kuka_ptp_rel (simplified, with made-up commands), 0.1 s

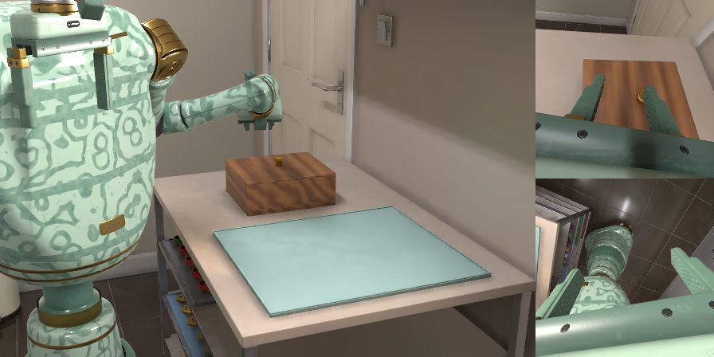R joints 129 53 -89 117 -106 134 -161, 344 -226 480, 0 0 -100, 0 -100 0, 110. L joints -41 23 61 128 52 -144 -39, 1 658 224, -50 64 -58, 78 62 2, 50. Torso joints 395. Base. Camera 1042 -780 670, -55 77 -32, 82 57 -1

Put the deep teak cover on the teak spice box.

R: PTP_REL {A1 0.02, A2 0.07, A3 0.01, A4 0.06, A5 0.01, A6 0.01, A7 0.00}
L: PTP_REL {A1 -0.16, A2 -0.13, A3 0.17, A4 0.17, A5 0.06, A6 0.06, A7 -0.07}
